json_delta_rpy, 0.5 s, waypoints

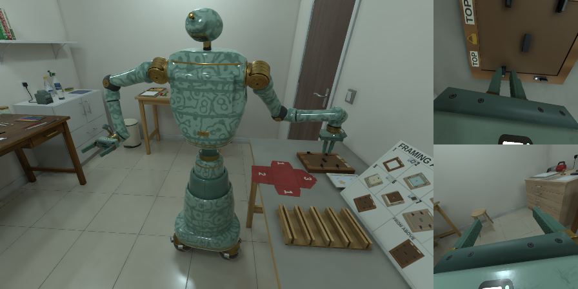R 283 -541 70, 99 -14 -7, -14 -99 -1, 110. L -36 664 51, -1 0 -100, 2 -100 0, 18. Base. Camera 1053 225 573, -88 -15 -45, -18 98 2

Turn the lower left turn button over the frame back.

{"right": {"position": {"x": 0.1, "y": -0.2, "z": -0.4}}, "left": {"position": {"x": -0.3, "y": -47.9, "z": 6.0}, "rotation": {"roll": -0.2, "pitch": -0.3, "yaw": -42.3}}, "base": {"forward": -0.1, "left": 0.0, "turn_left": 0.0}}
